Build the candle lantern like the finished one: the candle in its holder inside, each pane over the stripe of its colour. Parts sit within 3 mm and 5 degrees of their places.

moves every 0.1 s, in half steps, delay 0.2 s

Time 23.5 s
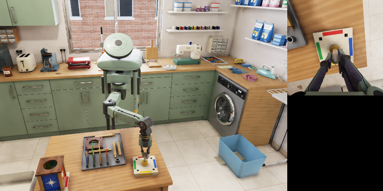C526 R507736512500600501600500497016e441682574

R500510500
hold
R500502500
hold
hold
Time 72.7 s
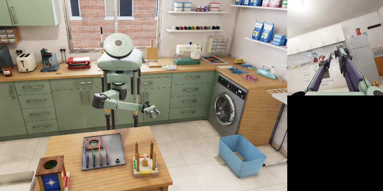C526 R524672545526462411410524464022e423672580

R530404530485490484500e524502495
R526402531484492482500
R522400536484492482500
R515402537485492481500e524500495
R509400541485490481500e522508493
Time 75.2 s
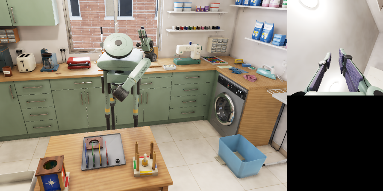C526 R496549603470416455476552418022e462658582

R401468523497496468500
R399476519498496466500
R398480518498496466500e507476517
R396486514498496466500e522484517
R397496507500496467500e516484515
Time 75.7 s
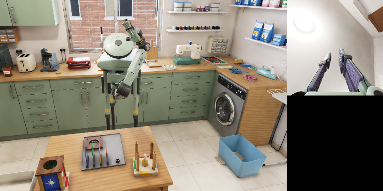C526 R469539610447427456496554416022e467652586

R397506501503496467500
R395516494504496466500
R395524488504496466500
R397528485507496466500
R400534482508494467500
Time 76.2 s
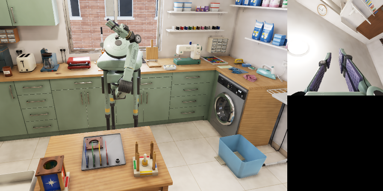C526 R440540611430447452516553417022e469647590

R405544476508494467500
R411552471510494468500
R418558466510496468500
R432552471509496473500
R464530483506498484500
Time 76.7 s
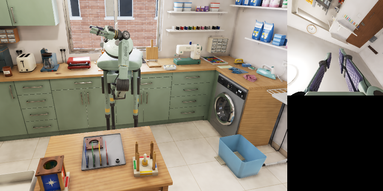C526 R414552604420475445537551423022e465644591

hold
hold
hold
R469530483505496488500
R442562466512494475500
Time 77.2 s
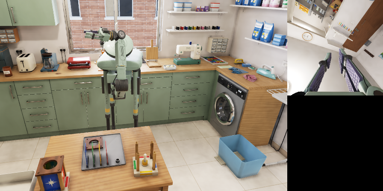C526 R407557601419485444543550425022e463644590

R434578457514494472500
R444582455514492472500e511512494
R452584454516492471500e528510499
R458586454516492474500e515512495
R459590452517492475500
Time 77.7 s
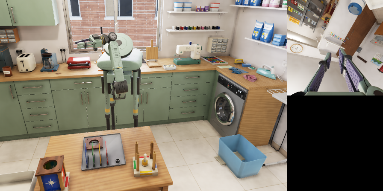C526 R393575592422508438558546433022e462647588

R464590454517492475500e497518489
R475590456517492475500e521512498
R483596453519490476500e527514497
R491598454520490478500e519520493
R492598455520490478500e530514500
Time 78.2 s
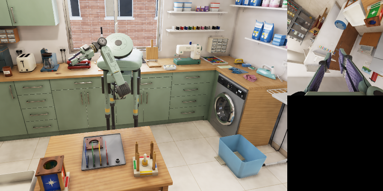C526 R384600579433536436574540446022e465651586

R495598455520490478500e527514500
R499600456520490478500e514522494
R505600459519490479500e520518496
R512596463517488481500e531510504
R520596466519488482500e524516500
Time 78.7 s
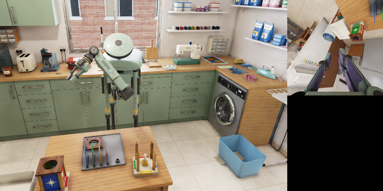C526 R382628566449560439586533460022e471657585

R522600466522488482500e527516503
R524600465522488482500e532508510
R528598469522488482500e524514503
R531596472520486483500e517522496
R534596474520486483500e526508507
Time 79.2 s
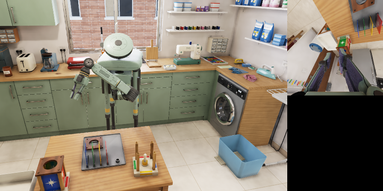C526 R388656556468579447594523476022e480660586

R541596478520486483500e529508510
R547594481522484485500e524522503
R549596482522484485500e526514507
R547592483521486486500e526502513
R546582488519486488500e520510507
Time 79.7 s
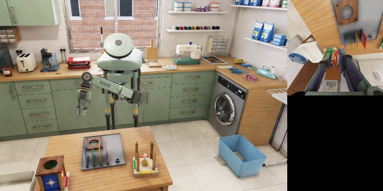C526 R399683550487591461599511494022e486665587

R539574490516486488500e511520499
R528556490512490489500e506518497
R518534495508494494500
R510514498
R503504500
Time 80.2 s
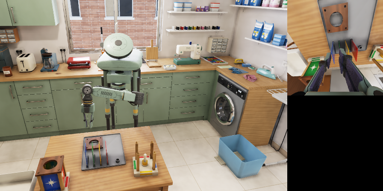C526 R409702547501597474600501505022e491669588

hold
hold
R500500500
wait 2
B502498502
B506491506
B513482512
B519474518
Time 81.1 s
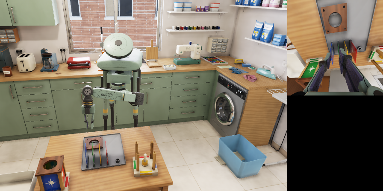C526 R410704546502597475600500507022e491670588

B524469522
B526466525
B526466525
B523470522
B519475518
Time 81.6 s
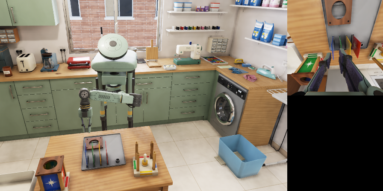C526 R408704535503597476599500513022e486670580

B512483512
B506491506
hold
hold
hold
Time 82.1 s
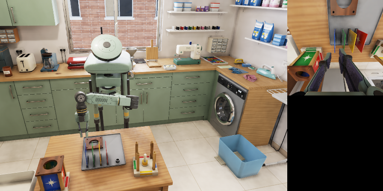C526 R407704523505597476598500520022e482670574

hold
hold
hold
R509510502
R517524505
R530542508500498500500e532514521
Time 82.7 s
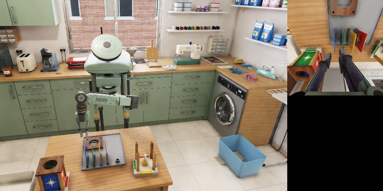C526 R407704523505597476598500520022e482670574

R539556511e541502535
R539560508500498500500e538508532
R531558504501498501500e529520521
R518542500501498501500e518520510
R507526498e507510504
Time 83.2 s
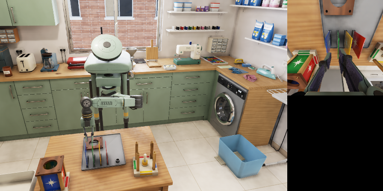C526 R415716525505597476598500521022e491673580

R501512499e500502500
Re499502499
hold
hold
hold
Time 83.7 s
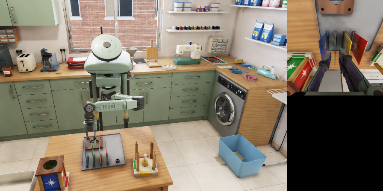C526 R417722525505597476598500522022e493676582

R501508499500502500500
R503516497500504500500
R503520494500504500500
R501522493
R501528493
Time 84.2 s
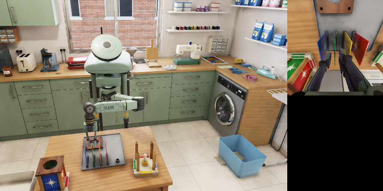C526 R418725524505597476598500520022e493677582

R503530494
R503524494
R500514497
R499506499
hold
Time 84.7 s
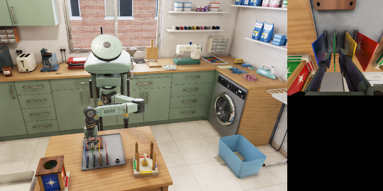C526 R418731523505597476598500519022e494681581

hold
R501500499500500500478
hold
R500500500
hold
hold
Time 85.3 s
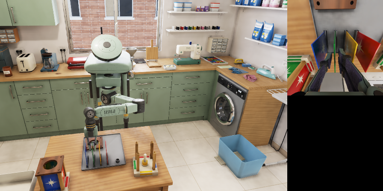C526 R418732522505597476598500519019e494681581

hold
hold
hold
hold
hold
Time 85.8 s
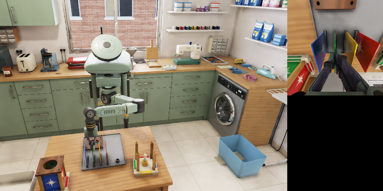C526 R418732522505597477598500520002e494681581

R500492500
R500484500
R500472500
R499464501e497476503
R499456501
R500448500
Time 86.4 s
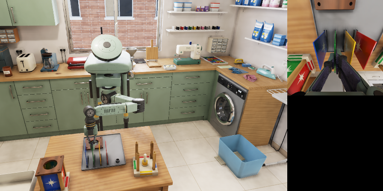C526 R418728522505597476598500520002e493680581

R507442498
R511434497
R520422496500502500500e498462514
R527410497e500458518
R531406496500502500500e498460517
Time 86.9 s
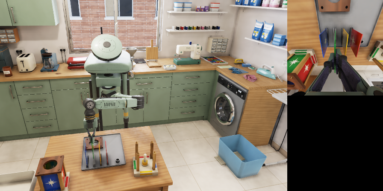C526 R419713522504597476598500519002e492673582

R535406494499502499500e498462517
R545416492499504499500e501466520
R556430492
R572454489500502500500
R586476486
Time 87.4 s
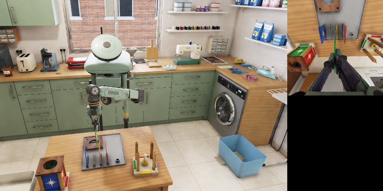C526 R428689521504597476599500516002e492662587

R598490484500502500500e533512535
R603500485e531514534
R607500483500502497500e528516531
R604500483500504497500e523510529
R604500483e519490539
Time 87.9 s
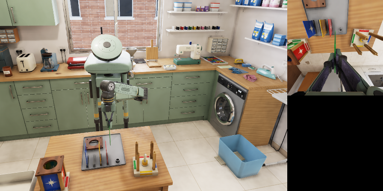C526 R450682517503597476599501515002e500664595

R604500483500502500500e514488535
R603500485e512500522
R595506484499502499500e511508512
R576510488499502499500e509510508
R549512493e506510505
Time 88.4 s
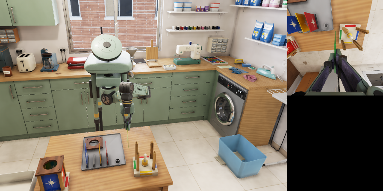C526 R481682512502597477599501512002e504664603

R528514496
R510512498
R501506499
hold
R500500500
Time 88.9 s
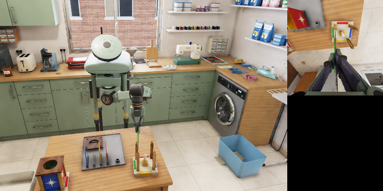C526 R494685510502597476599500511002e506667604

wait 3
R499502501
R499506501
R499510501
R499510501
R500510500
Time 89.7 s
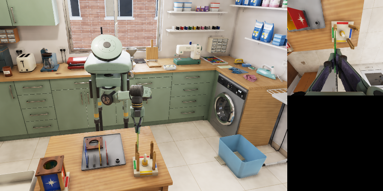C526 R494686511503597476599500511002e507667605

R500510500
R500510500
R500510500
R500512500
R500512500
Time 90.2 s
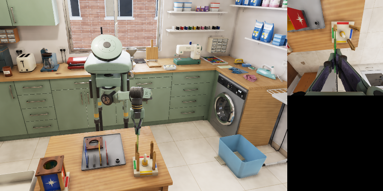C526 R494689511503597476599500511002e507669605

R500510500
R499510501
R500510500
R500508500
hold
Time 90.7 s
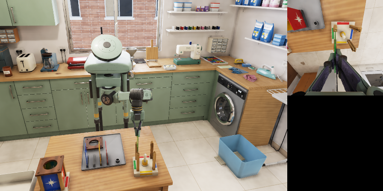C526 R494692511503597476599500511002e508671606

R500500500
hold
hold
R500510500
R500522500
R500536500e509516511
